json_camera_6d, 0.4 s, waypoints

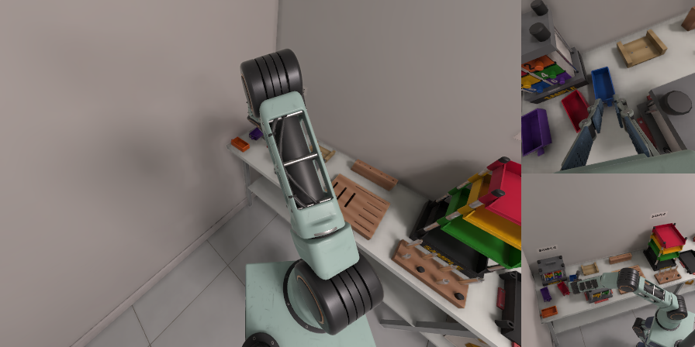R 117 -153 890, 45 22 87, 63 61 -48, 24. Base. Camera 646, 0 -63 -78
{"arm": {"position": [0.117, -0.153, 0.890], "rotation": [0.632, -0.764, -0.129, 0.633, 0.605, -0.482], "gripper": 0.024}, "base": [0.000, 0.000, 0.000]}

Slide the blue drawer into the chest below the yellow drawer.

{"arm": {"position": [0.112, -0.143, 0.899], "rotation": [0.632, -0.764, -0.130, 0.634, 0.605, -0.482], "gripper": 0.024}, "base": [0.000, 0.000, 0.000]}
